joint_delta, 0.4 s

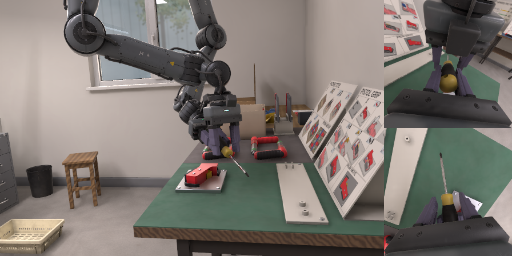R joints -7 9 -42 87 22 -73 -118, 311 -89 128, 10 -8 -99, -64 -77 0, 52. L joints 18 9 -124 55 61 -13 -125, 281 -63 137, 71 -61 -34, -65 -76 0, 33. Torso joints 729. Base. Camera 632 -926 350, -45 88 -17, 90 44 -6

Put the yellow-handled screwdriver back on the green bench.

R500500500500500500500468 L500500500499501501500467 B500500500
